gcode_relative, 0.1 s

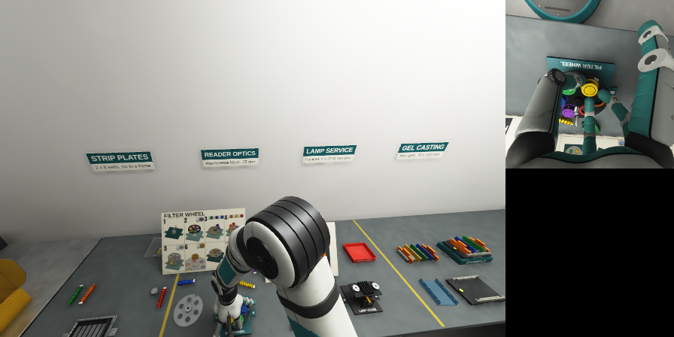R 377 233 902, 0 0 -100, 74 67 0, 30, tips 0 -23 146, 97 -32 140, 13 18 146, -14 19 146, -100 -33 140. Base. Head -6 27. Camera 33 180 1714, 89 -9 -45, -10 -100 0

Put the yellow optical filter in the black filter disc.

G91 G1 X-0.2 Y0.0 Z4.6 A0.0 B0.0 C0.0 S32.3
M100 (index) 2.4 -0.8 -1.7
